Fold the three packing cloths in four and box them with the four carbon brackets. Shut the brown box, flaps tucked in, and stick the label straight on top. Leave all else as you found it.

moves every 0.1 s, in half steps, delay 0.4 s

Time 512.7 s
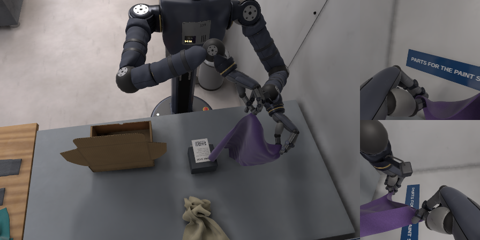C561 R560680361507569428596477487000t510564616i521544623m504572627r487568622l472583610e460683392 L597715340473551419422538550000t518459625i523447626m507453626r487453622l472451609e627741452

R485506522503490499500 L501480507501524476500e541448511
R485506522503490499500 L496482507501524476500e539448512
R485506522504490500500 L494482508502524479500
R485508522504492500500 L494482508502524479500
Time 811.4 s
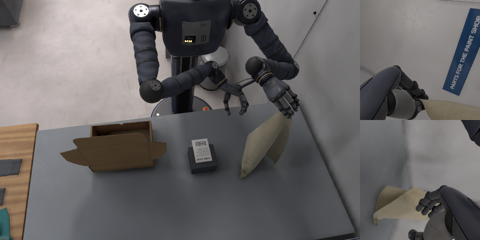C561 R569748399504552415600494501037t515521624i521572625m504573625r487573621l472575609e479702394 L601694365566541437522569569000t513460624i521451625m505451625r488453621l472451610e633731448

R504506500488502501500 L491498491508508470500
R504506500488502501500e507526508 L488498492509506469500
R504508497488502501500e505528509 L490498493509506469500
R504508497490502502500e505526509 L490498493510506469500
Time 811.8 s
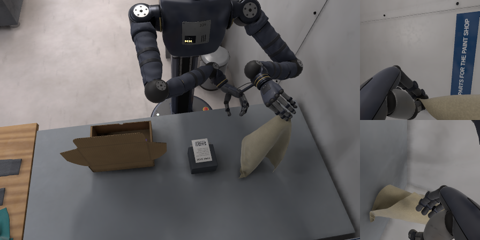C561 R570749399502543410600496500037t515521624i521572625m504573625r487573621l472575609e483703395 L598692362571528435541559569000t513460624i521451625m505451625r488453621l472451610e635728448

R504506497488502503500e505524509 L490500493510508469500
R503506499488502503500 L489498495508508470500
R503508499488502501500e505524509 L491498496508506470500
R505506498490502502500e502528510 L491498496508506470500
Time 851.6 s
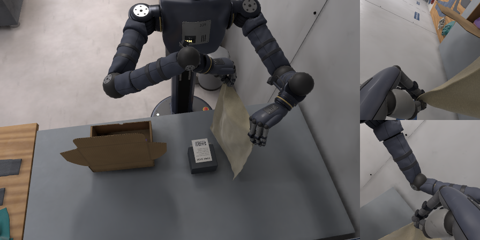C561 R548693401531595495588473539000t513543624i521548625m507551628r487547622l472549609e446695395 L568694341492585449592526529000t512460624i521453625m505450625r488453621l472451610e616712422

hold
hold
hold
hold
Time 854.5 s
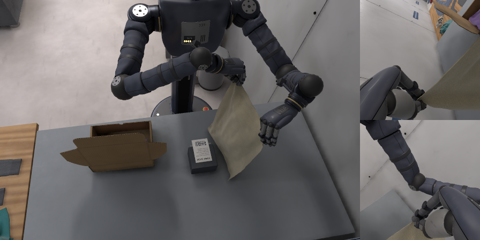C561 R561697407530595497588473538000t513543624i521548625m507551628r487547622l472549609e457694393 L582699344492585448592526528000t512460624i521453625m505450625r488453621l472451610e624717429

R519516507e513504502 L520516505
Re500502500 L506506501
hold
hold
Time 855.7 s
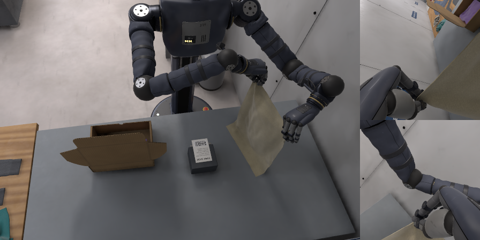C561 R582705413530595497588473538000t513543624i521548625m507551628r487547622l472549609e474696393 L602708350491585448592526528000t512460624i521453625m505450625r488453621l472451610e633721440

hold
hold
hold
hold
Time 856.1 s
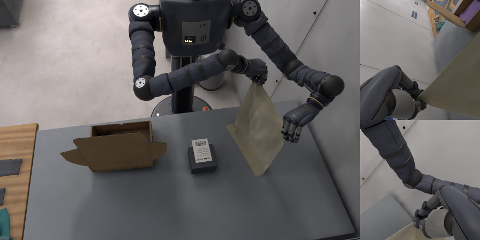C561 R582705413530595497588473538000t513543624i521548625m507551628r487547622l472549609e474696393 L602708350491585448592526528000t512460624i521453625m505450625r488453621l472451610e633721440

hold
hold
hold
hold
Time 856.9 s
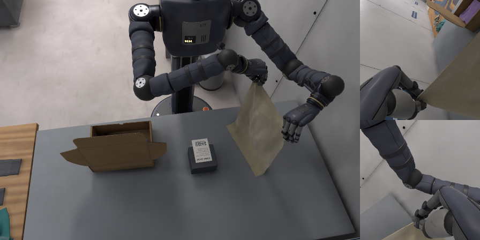C561 R582705413530595497588473538000t513543624i521548625m507551628r487547622l472549609e474696393 L602708350491585448592526528000t512460624i521453625m505450625r488453621l472451610e633721440

R529534510506500496500 L527534509505496494500
R537544511506500496500 L537544511508494493500
R537542511504500495500 L537542511508494493500
R536542513504498495500 L534540512508496493500
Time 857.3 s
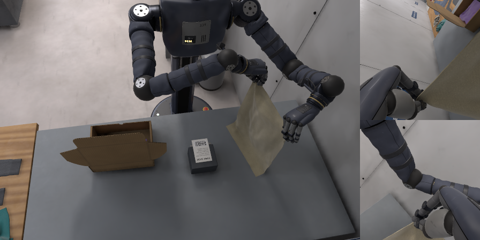C561 R582705413531595497588473538000t513543624i521548625m507551628r487547622l472549609e474696393 L603708350491585448592526528000t512460624i521453625m505450625r488453621l472451610e633721440

R532540511507500495500 L532540511508496493500
R532540511507500495500 L532540511508496493500
R533540510504500495500 L535540510506496492500
R537542511504500495500e522512509 L535540510506496492500
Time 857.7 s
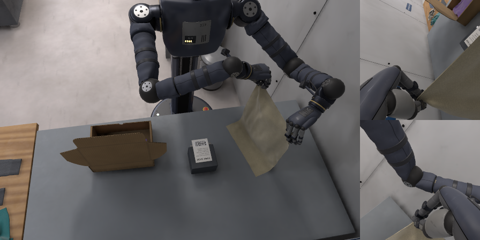C561 R590714416533594501587469537000t513544624i521548625m507551628r487547622l472549609e478702394 L610717353498588453592520533000t512460624i521453625m505449626r488453621l472451610e635723444

R536542513506500496500e513502504 L534540512508496493500
R534540512507500495500e516498503 L534540512508496493500
R532540511507500495500e518500504 L532540511508496493500
R533542510506500496500e522498506 L533540510508496493500
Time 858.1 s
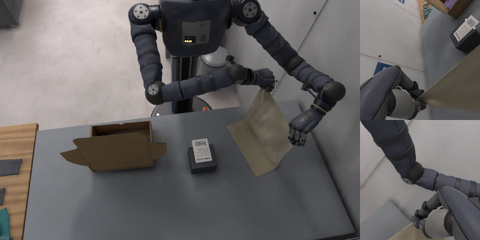C561 R597723418536593505586464536000t513544624i521548625m507551628r487547622l472549609e484709397 L618726355504590458592513537000t512460624i521453625m505449626r488453621l472451610e638724448

R535542510506500496500e522502509 L533540510508494493500
R535542510505500494500e526506510 L535542510508494493500i497518491
R534540512505500494500e525512512 L532540511506496492500
R531536510504500495500e526520515 L531536510506498492500
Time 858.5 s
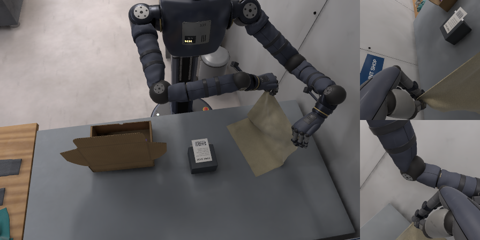C561 R605732421539591510585460534000t513544624i521548625m507551628r487547622l472549609e487709398 L625735358510592463592506540000t512459624i521453625m505449626r488453621l472451610e640725452

R526534510506500496500e524528519 L527532509506498492500
R521526508 L522524506505498494500
R515518505 L515518505504498497500
R507510504501500498500 L508510502503498499500t508468483
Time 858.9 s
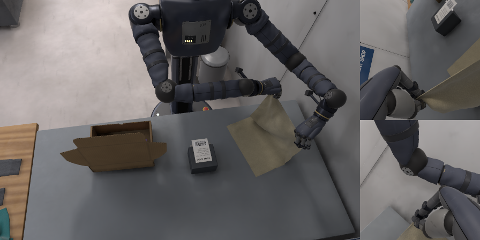C561 R612741423542590514583456533000t513544624i521548625m507551628r487547622l472549609e493710400 L633744360517593468590499543000t512458624i522453625m505448626r488453621l472451610e641726455

hold
hold
hold
hold
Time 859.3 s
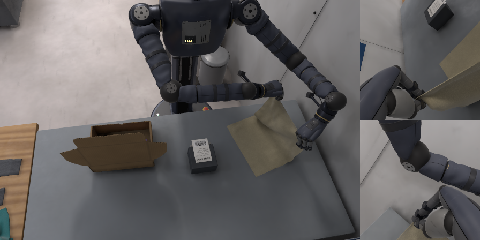C561 R617746424543589516583454532000t512544624i521548625m507551628r487547622l472549609e497714403 L637749362520594472590494544000t512458624i522453624m505448627r488453621l472451610e642726456

hold
hold
hold
hold
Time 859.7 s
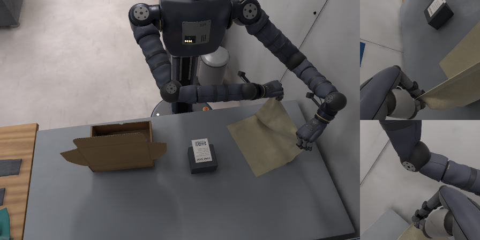C561 R617746424544588516583453532000t512544624i521548625m507551628r487547622l472549609e497715404 L637749362520594472589494544000t511457623i522453624m505447627r488453621l472451610e642726456

hold
hold
hold
hold
hold
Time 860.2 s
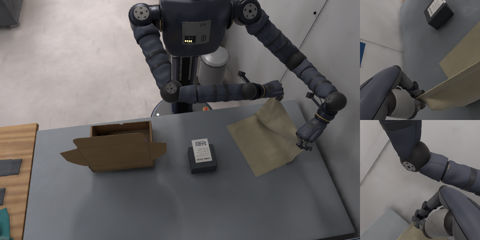C561 R617746424544588516583453532000t512544624i521548625m507551628r487547622l472549609e497715404 L637749362520594472589494544000t511457623i522453624m505448627r488453621l472451610e642726456

R494504499 L497504501
R488510497500498500500 L494508499499498497500
R480516495500496500500 L490512497497496496500
R477520493500496500500 L486516497497496496500
R469528491501494503500 L484522497497494496500
R465532490501494503500 L481526497497494496500
R463532489500494500500 L481526497497494496500
R463532489500494500500 L481524497497494496500
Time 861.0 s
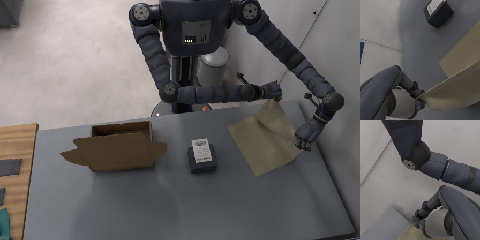C561 R615748423544588517582453533000t512544624i521548625m507551628r487547622l472549609e495717403 L636751361522593472589493546000t511457623i522453624m505448627r488453621l472451610e641727457

R463532489 L479526497495494496500
R465532490501496503500 L477528493495494496500
R466534488501496503500e473512500 L473530491498496495500
R467534486499498502500e473512500 L470532488
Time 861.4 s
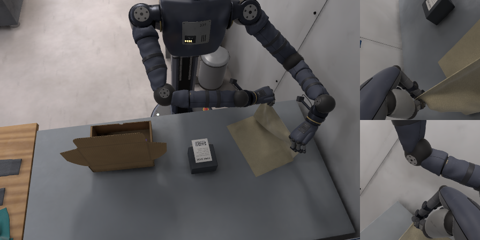C561 R608754421542589518581454536000t512544624i521547625m507551628r487547622l472549609e490722404 L633756361526592471587492549000t511457623i522453624m505448627r488453621l472451610e640730459

R465534485499500502500 L467534486500498496500
R466534488498500504500 L464534487500498496500t508469484
R466534488 L465532485498498495500
R467532486 L465534485498498495500
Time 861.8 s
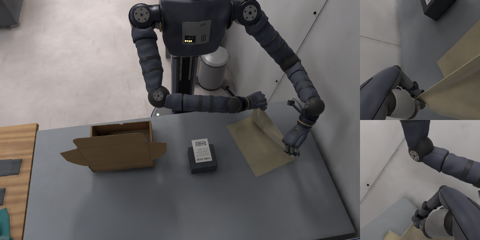C561 R600761419541589519580455538000t512544623i521547625m507551628r487547622l472549609e484727404 L628761359530590470584490553000t511457623i522453624m505448627r488453621l472451610e638734460

R467534486501500503500 L467534486498498495500
R466536488500500504500 L466534488500498496500
R468534489498498504500 L467534486500498496500
R469534487 L467536486498498495500
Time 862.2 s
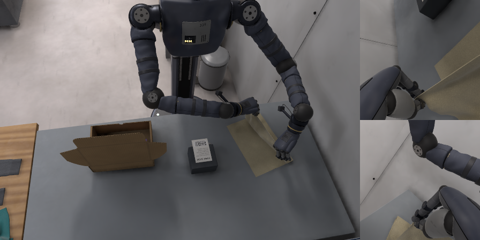C561 R593769416539590518581457539000t512544623i521547625m507551628r487547622l472549609e477730405 L621769356533589470583487554000t511457623i522453625m505447627r488453621l472451610e634737458

R469534487498500504500 L467534486498496495500
R469536487e479506503 L466536488499496493500
R470538488498500504500 L469536487502496492500
R470538488497500505500 L470538488504496493500
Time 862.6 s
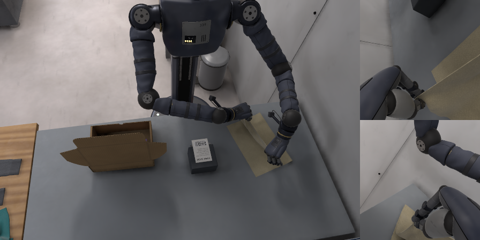C561 R586776413538591518582458539000t512544623i521547625m507551628r487547622l472549609e472733407 L614776354537588470582484555000t511457623i522453625m505447627r488453621l472451610e629741455

R475534492497500505500 L475534488504496493500
R479530492497500505500 L476532490504496493500
R485524495499500506500 L483524494504496493500
R490518497497500505500 L488516497503496495500
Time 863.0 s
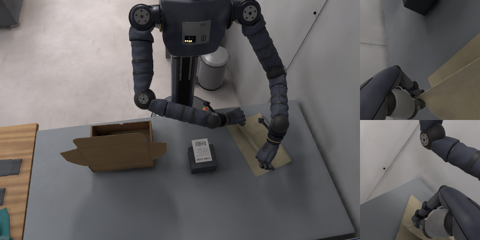C561 R579784410536592517583461540000t512544623i521547625m507551628r487547622l472549609e468736408 L607784351542586471579480557000t511457623i522453625m505447627r488453621l472451610e624744453

R496508500 L495508497502498496500
R498502499
hold
hold
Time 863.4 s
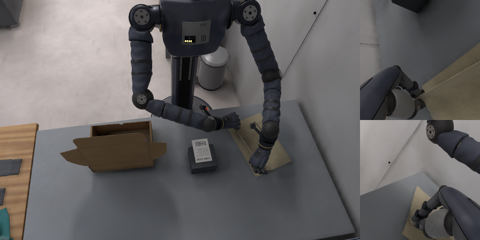C561 R574790408532594515584465540000t512544623i521547625m507551628r487547622l472549609e466737409 L603791349547584475576474559000t511457623i522453625m505447627r488453621l472451610e618746449

R496498500t507530484 L500498500i497517491
R494498499t505519491i499494498m497494495r500506501l499505501 Lt506481491i498508496m499506495r499494501l499495501
R495498497t503496499i500511501m497508498r500513501l498515501 Lt505503499i499491500m498491499r499487501l499487501
R496498498t503481501i500520501m498516498r499521501l499520501 L498496499t504520502i500479501m499487499r499478501l500481500
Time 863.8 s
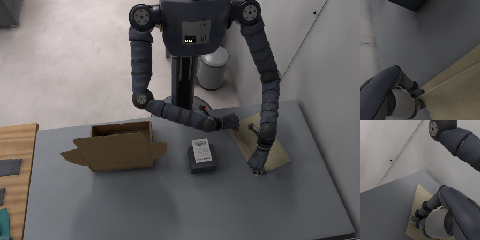C561 R574791408531594514585466541000t512544623i521547625m507551628r487547622l472549609e466737409 L602792348549584476576473560000t511457623i522453625m505447627r488453621l472451610e617746448

R496496498t503476502i501521501m499516499r501516500l501519499 Lt505523502i500478501m500488499r500484500l501481499
Rt502479501i500517499m499514499r501508499l502511499 L496498498t503521501i500481500m501488499r501492499l501489499
R498498499t500492500i500507499m500507500r501506499 L496498498t501508500i500493499m500494499r501495499l501494499
R496498500t500499500m500503500 L495496497t500501500i500499500m500497500
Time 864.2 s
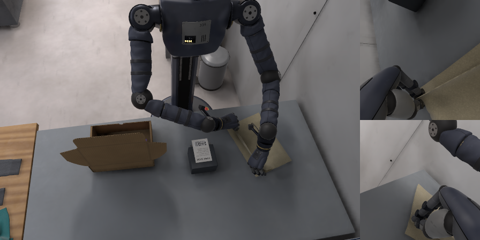C561 R573791408531594514585466541000t512544623i521548625m506552627r487550622l472552610e465737409 L602792348549584476576473560000t510456623i521452625m504445627r487450622l471448610e617746448

R492496498 L492496498
R491494496 L490496497
R489492495t500501500 L488492497
R487488496 L486488493
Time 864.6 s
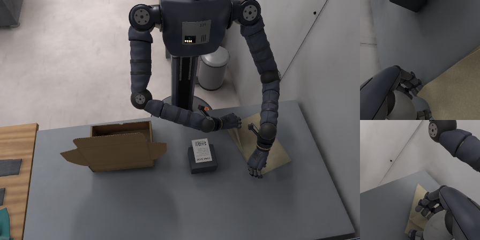C561 R572791407531594514585466541034t515522624i521571625m504570625r488567622l472573610e464737409 L602791348549584476576473560034t515478624i521428625m504430625r487432622l472428609e617746448

R483484494 L484484492
R483480494 L483480494
R484476492 L485476495
R486474493e484482488 L485472495
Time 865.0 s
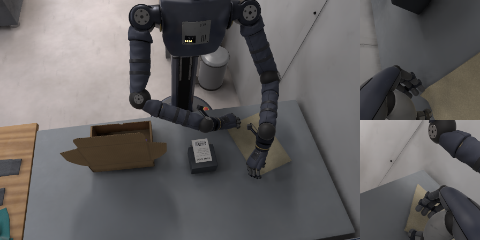C561 R571790407531594514585466541034t515522624i521571625m504571625r488572622l472573610e463736408 L600790347549584476576473560034t515478624i521429626m504429625r488429621l473427609e616746447

R489476495 L489474495
R490482497 L493480496
R496488500 L496490498
hold
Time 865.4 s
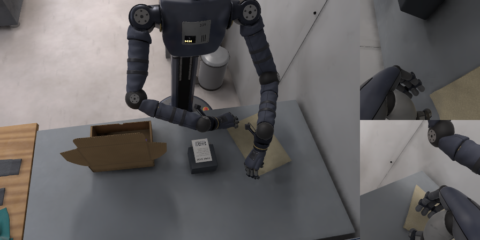C561 R567786405531594514585466541034t515523624i521571625m504571625r488572622l472573610e459734407 L597787346549584476576473560034t515478624i521429626m504429625r488429621l473427609e615745445

hold
hold
R501500498502504501500t500491500i500509500m500509500r500509500l500509500 L505498504501498503500t500508500i500492500m500492500r500492500l500493500
R500498496502508501500t500485500i500514500m500514500r500513500l501513500 L512496508499494506500r500491500
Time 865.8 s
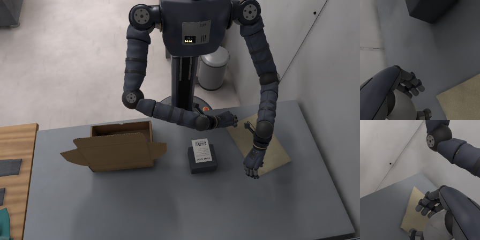C561 R565781404531594514585466541034t515523624i521571625m504571625r488572622l472573610e456731405 L595782345549584476576473560034t515478624i521429626m504429625r488429621l473427609e614744443

R500496491503514504500t500487500r500513500 L522492515499492511500m500493500r500493500l500493500
R501496489503520504500 L528492520500490513500
R502496487503526504500l499503500 L537490525499488515500
R500494487504528506500l499502500 L539488526497486519500
R501494485504530506500 L540488526499484520500
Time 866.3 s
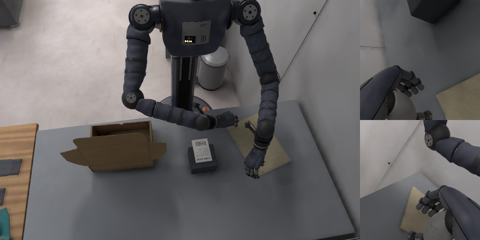C561 R565781404531594514586466538049t515516624i521579625m504579625r488579622l472581610e456731405 L596781346548585477575475561045t515483624i521423626m504423625r488423621l472421609e615744444

R502494483504530506500l500501500e494468484 L542488527499484520500
R504494482504530506500 L542488527499484520500
R507496481505530504500l500502499 L541490529499484520500
R512498484505528504500 L540494533499484520500
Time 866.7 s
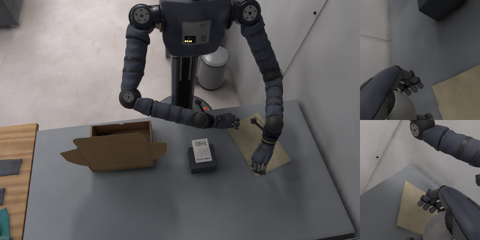C561 R565780401530595511592468522062t515508624i521585625m504585625r488586622l472588610e453728404 L602779351539590480572484568050t515486624i521421626m504421625r488420621l472418609e620745450

R515500483504528506500 L536496535499484520500
R516500481504530506500 L531498533500482518500
R515502483502530505500l499502499 L525500530500480518500
R517502484501530507500 L521500530499480520500
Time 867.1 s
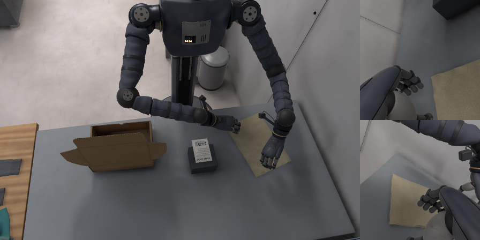C561 R566779397528596508596472500062t515508624i521585625m504585625r488586622l472588609e453723401 L611777357528595483565494576050t515486624i521421626m504421625r488420621l472418609e626745458

R520502483501530507500 L520502532499478520500
R520504481501530507500 L519504534500478518500
R522504482501530507500 L518508536500478518500
R525504481501530507500 L518508536499478520500
